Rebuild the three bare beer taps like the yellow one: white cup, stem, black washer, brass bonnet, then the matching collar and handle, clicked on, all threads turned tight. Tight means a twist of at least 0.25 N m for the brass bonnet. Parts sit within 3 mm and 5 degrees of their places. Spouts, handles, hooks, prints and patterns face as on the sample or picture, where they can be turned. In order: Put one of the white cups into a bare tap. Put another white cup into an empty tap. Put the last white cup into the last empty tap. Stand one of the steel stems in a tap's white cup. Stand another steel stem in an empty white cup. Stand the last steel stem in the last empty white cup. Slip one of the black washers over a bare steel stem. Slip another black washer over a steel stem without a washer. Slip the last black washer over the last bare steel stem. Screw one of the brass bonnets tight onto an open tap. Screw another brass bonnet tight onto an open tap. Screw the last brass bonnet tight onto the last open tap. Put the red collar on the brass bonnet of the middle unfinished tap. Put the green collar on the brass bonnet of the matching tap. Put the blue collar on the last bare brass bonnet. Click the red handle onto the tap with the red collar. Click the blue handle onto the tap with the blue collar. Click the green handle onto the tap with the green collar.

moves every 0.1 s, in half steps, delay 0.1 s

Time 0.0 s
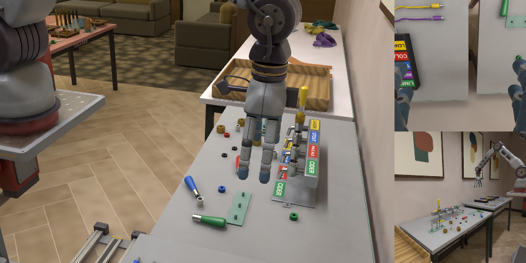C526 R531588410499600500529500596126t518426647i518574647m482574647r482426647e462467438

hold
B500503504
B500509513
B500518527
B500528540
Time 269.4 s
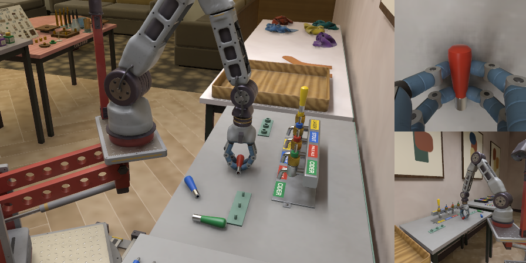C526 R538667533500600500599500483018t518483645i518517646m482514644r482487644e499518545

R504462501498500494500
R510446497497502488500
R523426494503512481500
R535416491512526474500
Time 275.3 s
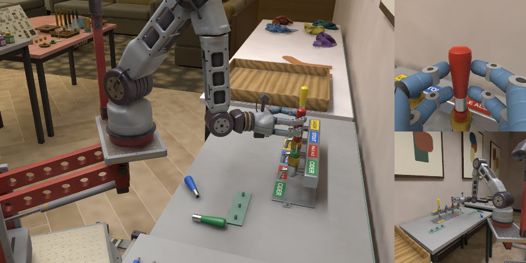C526 R580623524598507517517499402025t518480645i518521646m482517644r482483644e501526524

Rt500490502i500510501m500513502r500487502
Rt500495501
Rr500497501
R498496501
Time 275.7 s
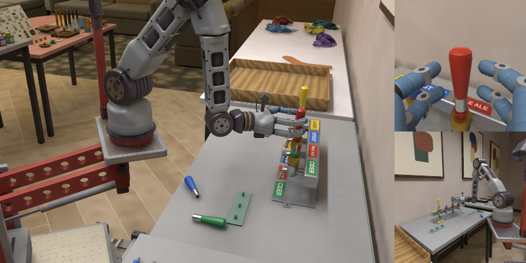C526 R580623524598507517517499402046t518469647i518531647m482531646r482470646e501526524

R492474500499500496500
R484446500496500493500
R465420501490500492500
R446404498482500496500
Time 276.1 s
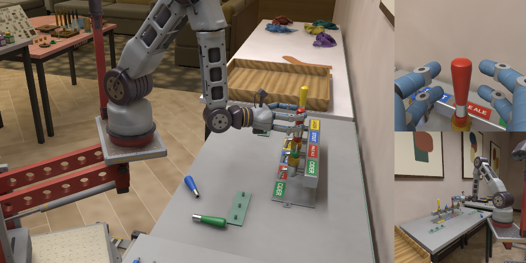C526 R578617524598505517517497402046t518469646i518531647m482531646r482469646e497523526

R421416490469492508500
R404444483455482525500
R400482475445480540500
R404514474440480547500
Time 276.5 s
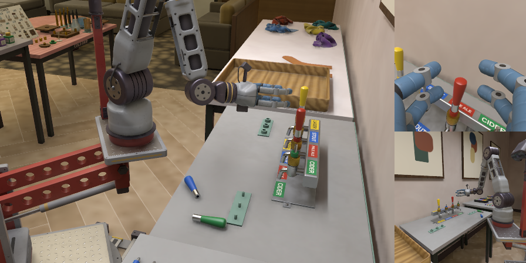C526 R559600521595520522528473408046t518469646i518531647m482531646r482469646e462505543

R412536474440478547500
R420546474440476547500
R429554474443472549500
R433558475445468548500
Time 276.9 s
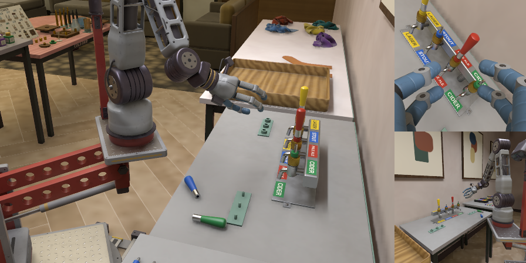C526 R540609516577560519555450433046t518469646i518531647m482531646r482469646e450502555

R435564474446464546500
R437568476448460545500
R438574478452454546500
R440578477456450545500
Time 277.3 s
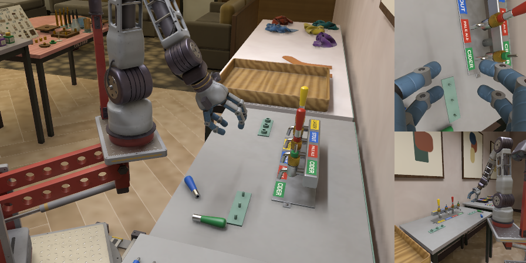C526 R524624510549587507585454474046t518469646i518531647m482531646r482469646e451502555

R440584477462446543500
R440588477470442543500
R440592477482444542500
R442594478492454539500
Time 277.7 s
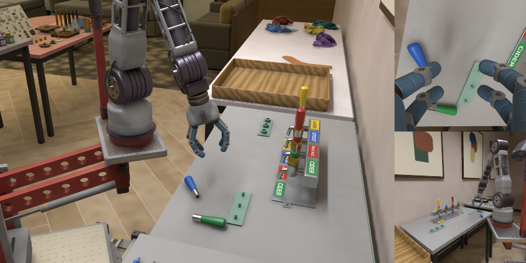C526 R510642504519598497596482521046t518469646i518531647m482531646r482469646e461504544

R454580482500472531500
R470560488505490519500
R484534494505498509500
hold
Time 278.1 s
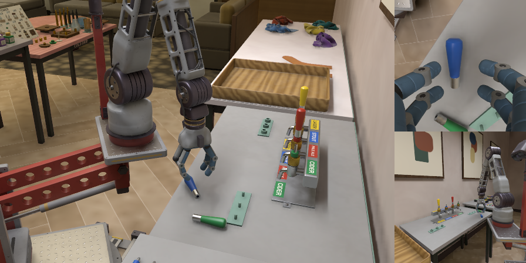C526 R501657501501600499593499538046t518469646i518531647m482531646r482469646e472510532

R498502501501502502500
hold
hold
R498520499500502500500t500501500i500498500m500499500r500501500
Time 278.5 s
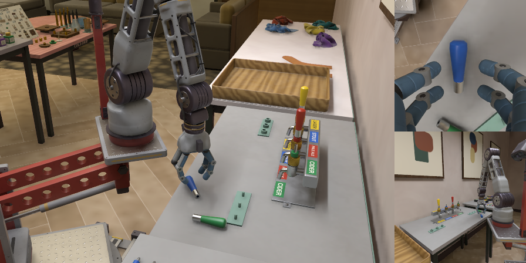C526 R500658501500600500593500537046t518469646i518531647m482531646r482469646e472510532

R495540497500506500500t500505500i500494500m500495500r500505500
R498548499t500508500i500491500m500492500r500508500
R500542500500502500500t500511500i500489500m500489500r500511500
R500524500t500511500i500488500m500488500r500512500
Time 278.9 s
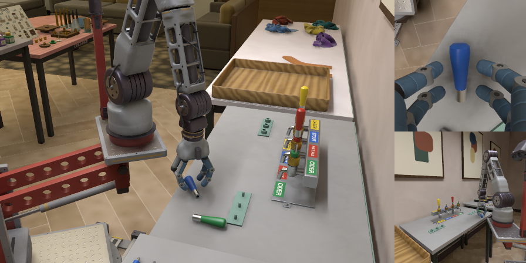C526 R500665500500600500594500534038t518473646i518527647m482527646r482473646e477513526

Rt500505500i500498499m500495500r500505500
R500500500t500509497i500485495m500487496r500513496
Rt501521490i500468484m500472486r500528486
Rt501531482i500455471m500459473r500541473
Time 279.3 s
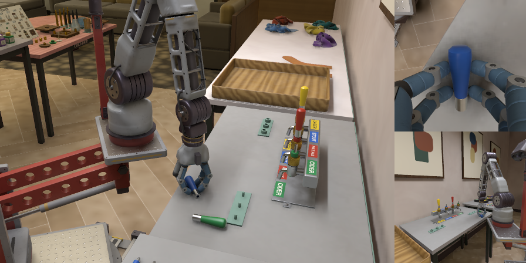C526 R500668500500600500594500534022t518482646i518519646m482517646r482483646e479515523

Rt500532481i500455469m500459472r500541472
Ri500456470m500460473
Rr500540473
hold
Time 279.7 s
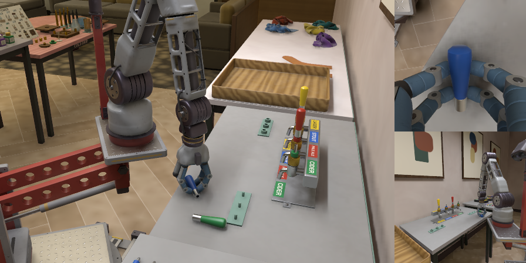C526 R500668500500600500594500534017t518484645i518517646m482514645r482486644e479515523

hold
R500492500
R502480501
R512464507495496495500
R525450516491488490500
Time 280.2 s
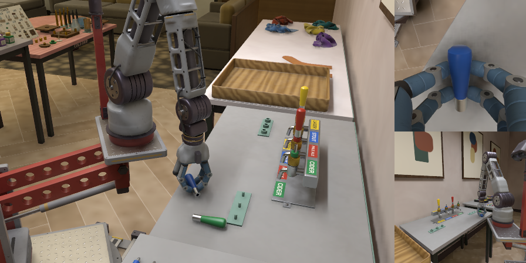C526 R500665501500600499594500535017t518484645i518517646m482514645r482486644e477513527

R547440529487468489500
R564438538481448493500
R564446538481434497500
R557458534482428503500
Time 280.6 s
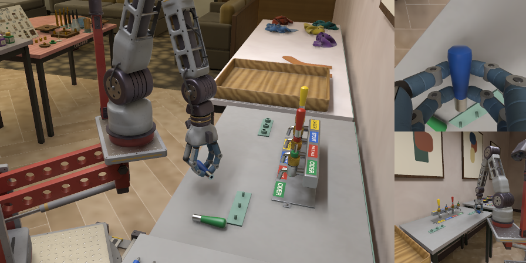C526 R511652507509599489580500560017t518484645i518517646m482514645r482486644e470506543

R552466529481426507500
R547470529478426512500
R547472529477426515500
R549472528477428515500
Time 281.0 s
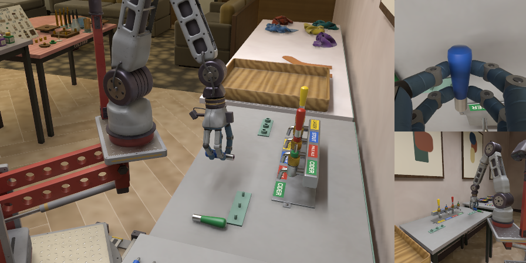C526 R521645512511598481541513590017t518484645i518517646m482514645r482486644e468505549

R547472529475430515500
R547472529472430518500
R548474531470432521500
R548476531468434521500
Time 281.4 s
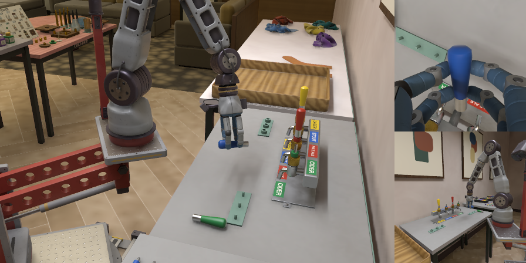C526 R533638519513593466479536591017t518484645i518517646m482514645r482486644e470505556

R550476530464434520500
R547476529462436521500
R548476531460438521500
R548476531456440522500
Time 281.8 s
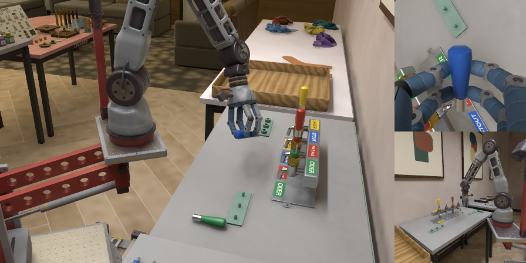C526 R544633525519584449434549557017t518484645i518517646m482514645r482486644e474506561

R548478531454442521500
R548478531451442519500
R550478530447444519500
R550478530445448517500
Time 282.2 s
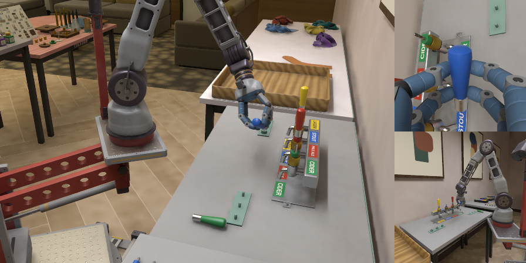C526 R553628530531569435413549510017t518484645i518517646m482514645r482486644e479507565

R550480530444450513500
R550478530443450511500
R554478531441452510500
R556478532438454507500
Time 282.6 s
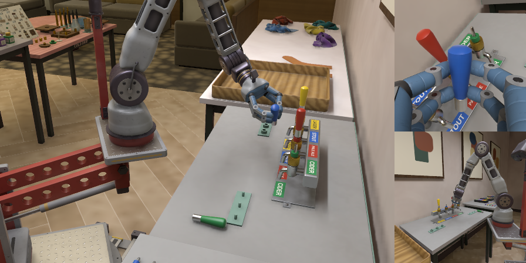C526 R567622538555540427417528452017t518484645i518517646m482514645r482486644e491513574

R566476536440456500500
R571474539447460494500
R564480537464472491500
R552486529483484490500
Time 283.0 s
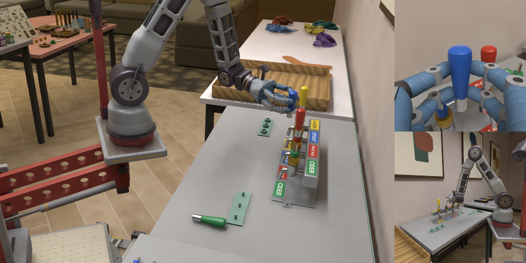C526 R580616545575513435434503425017t518484645i518517646m482514645r482486644e501519577

R529492515494494493500
R509498504
hold
hold
